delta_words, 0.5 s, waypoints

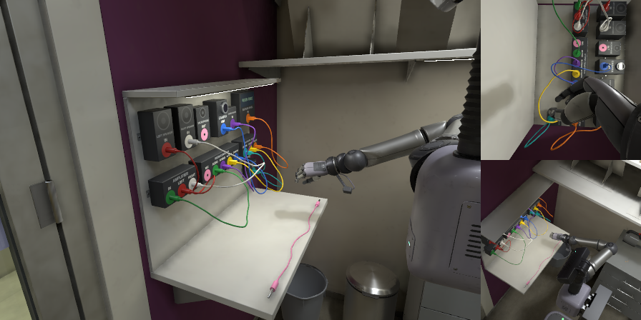R 204 388 967, -36 70 62, -93 -33 -17, 7, tips 12 25 104, 13 54 106, 5 37 63, -8 34 55. Base. Camera 534, -1 30 96, 100 4 0

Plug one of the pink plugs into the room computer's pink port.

R right 72 down 103 away 60 tipaway 8 cw 31 tipright 20 open 1t500500500i500500500m500500500r500500500
